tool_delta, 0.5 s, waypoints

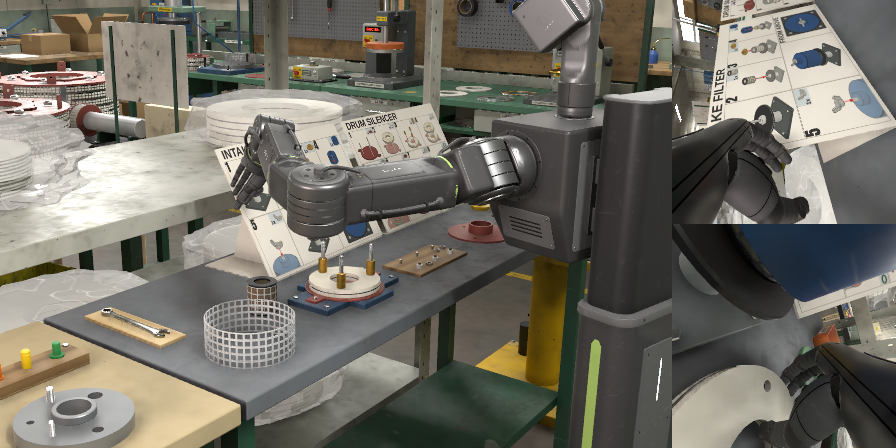R 547 599 2312, 16 91 37, -92 0 39, 35, tips 13 16 104, 18 63 105, 4 63 105, -11 58 102, -23 59 92. L -184 432 1645, -55 83 9, -16 0 -99, 36, tips 13 -15 104, 18 -64 106, 3 -64 105, -10 -64 102, -23 -66 92. Base. Camera 614, 0 28 96, 100 -1 0

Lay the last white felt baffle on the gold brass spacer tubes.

R494499484500500500485t503528492i499482496m500489497r500495499l500498500 L499501501500500500501i500501500r500500500l500500500 B500500500
